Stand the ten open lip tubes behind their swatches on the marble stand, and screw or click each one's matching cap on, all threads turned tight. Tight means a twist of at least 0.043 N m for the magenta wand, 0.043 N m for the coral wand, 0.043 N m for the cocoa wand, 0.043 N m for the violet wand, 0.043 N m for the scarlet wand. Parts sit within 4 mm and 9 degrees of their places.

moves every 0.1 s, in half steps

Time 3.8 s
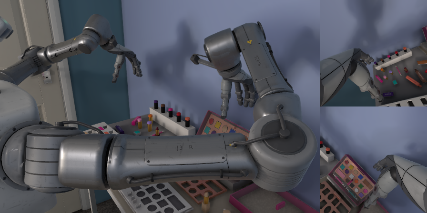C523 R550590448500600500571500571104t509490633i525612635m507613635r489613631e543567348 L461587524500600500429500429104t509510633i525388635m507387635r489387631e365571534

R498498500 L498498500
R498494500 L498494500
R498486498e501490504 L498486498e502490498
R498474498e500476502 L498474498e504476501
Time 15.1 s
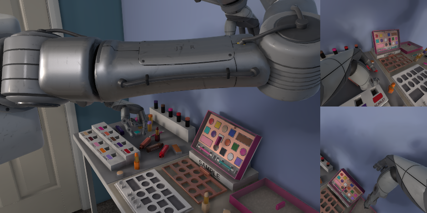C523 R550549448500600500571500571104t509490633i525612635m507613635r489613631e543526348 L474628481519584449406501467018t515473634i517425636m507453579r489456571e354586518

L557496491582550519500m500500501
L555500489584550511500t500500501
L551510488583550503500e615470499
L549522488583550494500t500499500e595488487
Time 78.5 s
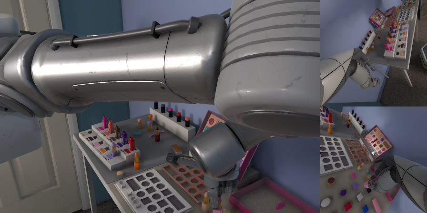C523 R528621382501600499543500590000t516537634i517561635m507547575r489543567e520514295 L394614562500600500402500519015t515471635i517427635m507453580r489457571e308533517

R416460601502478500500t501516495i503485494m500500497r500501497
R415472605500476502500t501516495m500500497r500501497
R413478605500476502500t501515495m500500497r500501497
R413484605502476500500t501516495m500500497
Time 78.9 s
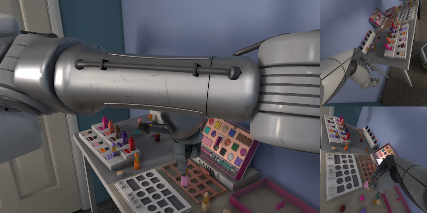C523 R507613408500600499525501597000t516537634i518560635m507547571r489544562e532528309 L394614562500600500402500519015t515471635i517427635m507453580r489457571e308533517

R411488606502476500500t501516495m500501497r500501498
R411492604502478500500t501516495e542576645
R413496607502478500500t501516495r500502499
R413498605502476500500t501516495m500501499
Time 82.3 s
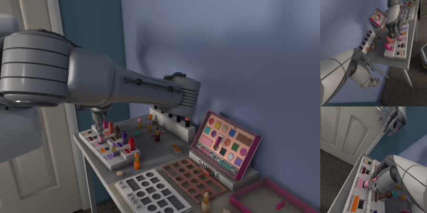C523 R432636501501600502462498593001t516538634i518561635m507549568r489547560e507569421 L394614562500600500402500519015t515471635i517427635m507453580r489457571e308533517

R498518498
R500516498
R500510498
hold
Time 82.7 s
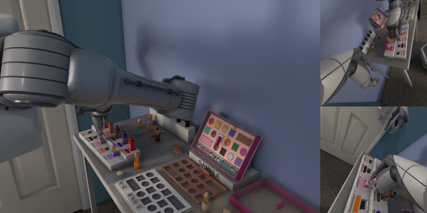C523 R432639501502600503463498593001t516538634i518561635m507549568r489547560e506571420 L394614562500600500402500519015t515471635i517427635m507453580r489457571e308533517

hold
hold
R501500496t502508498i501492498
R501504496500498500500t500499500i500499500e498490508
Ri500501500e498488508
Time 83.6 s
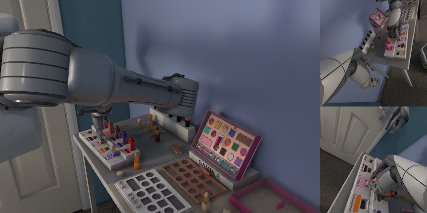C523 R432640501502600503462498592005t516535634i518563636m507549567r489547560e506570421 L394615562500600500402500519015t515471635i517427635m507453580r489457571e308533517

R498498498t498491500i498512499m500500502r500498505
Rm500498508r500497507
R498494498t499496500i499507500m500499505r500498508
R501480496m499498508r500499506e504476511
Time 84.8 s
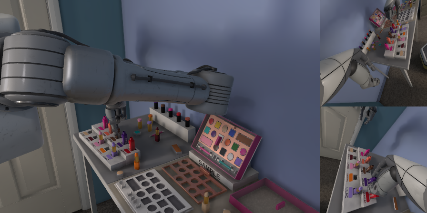C523 R455624480501600502502498600017t515527634i517574635m507546579r489544571e524561405 L394614562500600500402500519015t515471635i517427635m507453580r489457571e308533517

R584514417496544501500e539520418
R579522422498540500500e531526419
R569532432498536500500
R546534454498524500500
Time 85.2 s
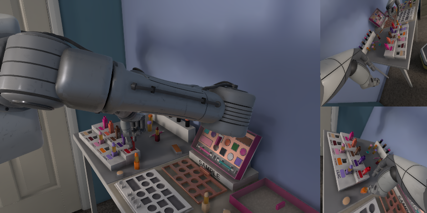C523 R470629465500600501529499596017t515527634i517574635m507547580r489544571e531565388 L394614562500600500402500519015t515471635i517427635m507453580r489457571e308533517

R523532478498512500500
R506520491
R501510496
hold
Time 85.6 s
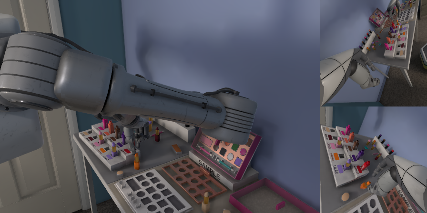C523 R472633463500600500532500595017t515527634i517574635m507547580r489544571e532568384 L394615562500600500402500519015t515471635i517427635m507453580r489457571e308533517

hold
hold
R499520496t500502500i499497500
R498540498500502500500t501504500i500495500
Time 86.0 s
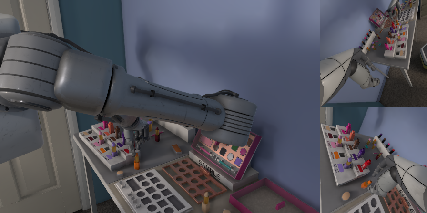C523 R472636463500600500532500595016t515528634i516573636m507547580r489544571e531569384 L394614562500600500402500519015t515471635i517427635m507453580r489457571e308533517

R498542498i500495500
R499532496t500503500i500494500
R501518496t500503501i500495500
Ri500494500
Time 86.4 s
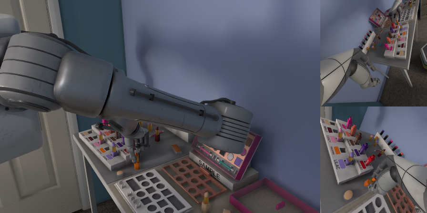C523 R472642463500600500533500594009t515532634i517567636m507547580r489544571e530573383 L394614562500600500402500519015t515471635i517427635m507453580r489457571e308533517

R500500498t501504500i501494500
Rt501506500i501494500
Rt501506500i501494500
R498496498t500503499i500496499
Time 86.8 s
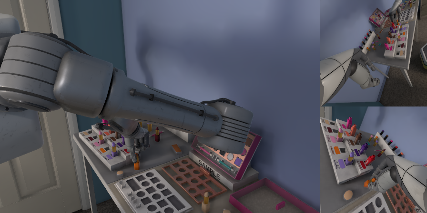C523 R472642463500600500533500594003t516535635i517562637m507547580r489544571e530573383 L394614562500600500402500519015t515471635i517427635m507453580r489457571e308533517

R498482498t501508497i502490496m500500498r500500498
R498462498t502515494i503484493m500500496r500500497
R493428505500496500500t502518494i503483493r500500497
R480402516500486498500t502518494m500500497r500500497
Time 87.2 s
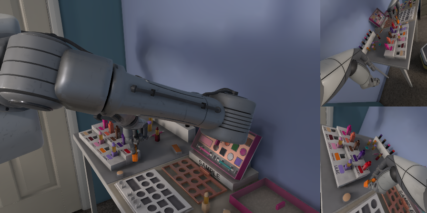C523 R470631464500600500531500595002t516536634i518560635m507547577r489544568e531568385 L394614562500600500402500519015t515471635i517427635m507453580r489457571e308533517

R451408539500468498500t501518495m500500497r500500497e499446557
R423430560500452500500t502518495m500500497r500500497
R405466575500442502500t502518494m500500497r500501497
R402500580500438502500t502517494m500500497r500501497
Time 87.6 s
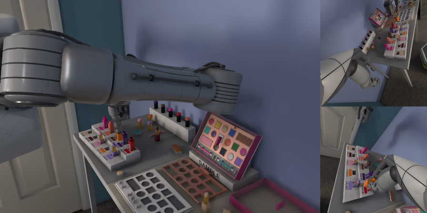C523 R453619478501600500494500600002t516536634i517561635m507548573r489544564e528558401 L394615562500600500402500519015t515471635i517427635m507453580r489457571e308533517

R414536570500444502500t502517494m500500497r500501497
R434558554502456502500t501517494m500500497r500501497
R461558529504474503500t502517494m500500497e466536526
R484544509504490501500t501517494m500500497r500501498e483534505
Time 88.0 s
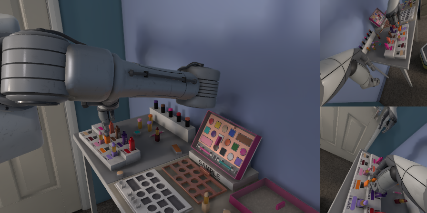C523 R441630489501600499468501595002t516536634i517561635m507548570r489546561e518561413 L394615562500600500402500519015t515471635i517427635m507453580r489457571e308533517

R496528497502496500500t501517494m500501498r500501499e492522498
R501512496t501517494m500501498
R500504498t501517494
Rt501517494
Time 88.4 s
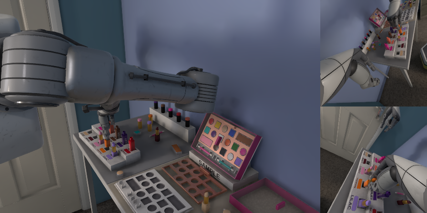C523 R441633489500600500466500594002t516536634i517561635m507549568r489546560e517563413 L394614562500600500402500519015t515471635i517427635m507453580r489457571e308533517

Rt501517494
Rt501517495
Rt501517495
R500504500502504502500t501517495
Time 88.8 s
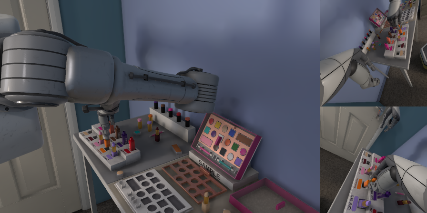C523 R441633489500600500467500594002t516536634i517561635m507549567r489546560e517564413 L394614562500600500402500519015t515471635i517427635m507453580r489457571e308533517

R500510502502508502500t501517494
R498514500500506500500t501517494
R498516498500504500500t501517494
R500516498t501517494
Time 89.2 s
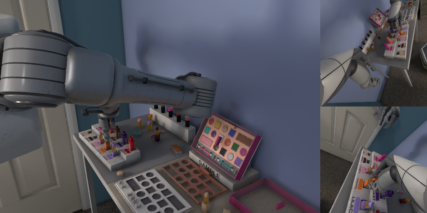C523 R441636489499600500471500596002t516536634i517561635m507549567r489546560e516567412 L394614562500600500402500519015t515471635i517427635m507453580r489457571e308533517

R500516498t501517494
R499510496t501517494
Rt501517494
Rt501517495
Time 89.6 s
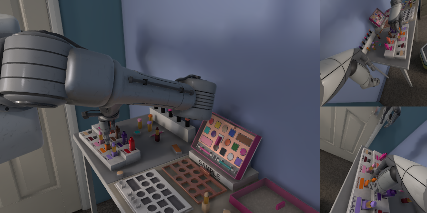C523 R441639489499600500471500596002t516536634i517561635m507549567r489546560e516568412 L394614562500600500402500519015t515471635i517427635m507453580r489457571e308533517

Rt501517495
Rt501513496i502487495
R500502498500498500500t500505499i500496499
R500504498500496500500t500500499i500501500
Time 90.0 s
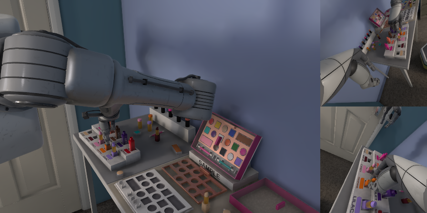C523 R441639489499600500470500595003t516536634i517561636m507549567r489546560e516568412 L394614562500600500402500519015t515471635i517427635m507453580r489457571e308533517

Rt500499500
Ri500501500
Rt500499500
Rt500498500i500503500
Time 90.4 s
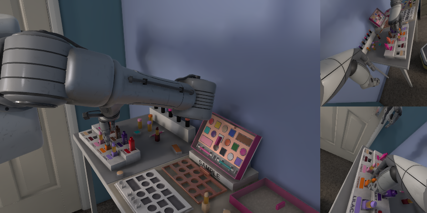C523 R441640489499600500469500595006t516534634i517563636m507549567r489546560e516568412 L394614562500600500402500519015t515471635i517427635m507453580r489457571e308533517

Rt499493499i499509499m500499503r500499503
Rt499492500i499511500m500499505r500498506
Rt499495500i499508500m500499509r500497507
R500496498t500499500m500500506r500498507
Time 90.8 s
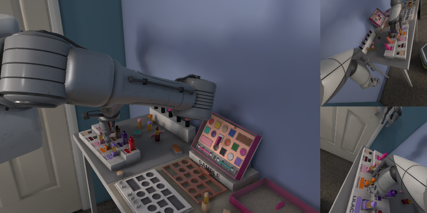C523 R441639489499600500469500595018t515527634i516573636m507547574r489544567e516568412 L394614562500600500402500519015t515471635i517427635m507453580r489457571e308533517

R500478498500502500500t500501500m499500504r500499505
R504458493500506500500m499500502
R524446474500514498500m500500502r500500502
R548444453500524498500m500500502
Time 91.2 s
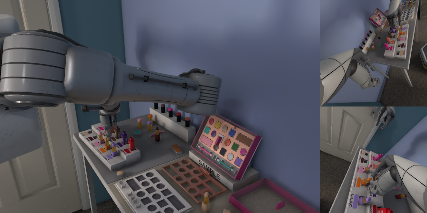C523 R443632487500600500474500597017t515528634i516574636m507547577r489543571e519564411 L394615562500600500402500519015t515471635i517427635m507453580r489457571e308533517

R574460425500536500500m500500502e552494427
R592480407500546500500m500500502e554508405
R602492400500550500500m500500502e552508394
R604496401498550500500e544504393
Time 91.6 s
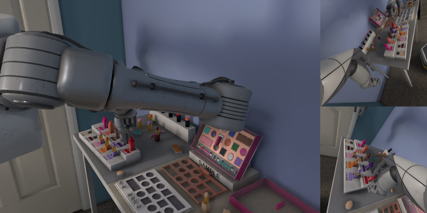C523 R465626467499600501510499599016t515528634i516574636m507547579r489543571e531564391 L394614562500600500402500519015t515471635i517427635m507453580r489457571e308533517

R602498400498552500500
R602500400498552500500
R604502401498552498500
R604502399498552498500
